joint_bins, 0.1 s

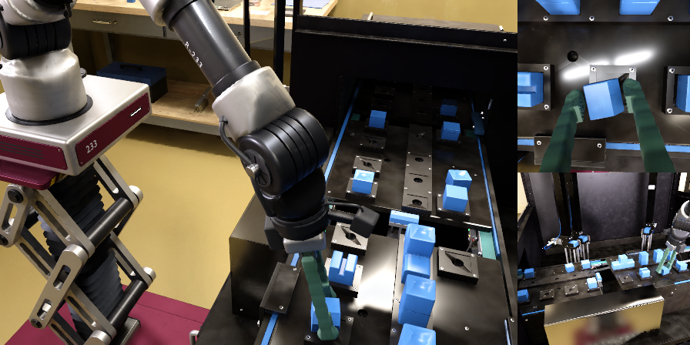R joints 28 57 6 76 9 34 -45, 678 -251 213, 25 5 -97, 22 -98 0, 46. Torso joints 331. Camera 714 -659 706, -26 79 -55, 95 31 0

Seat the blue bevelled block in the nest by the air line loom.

128 128 128 128 128 128 128 72 128
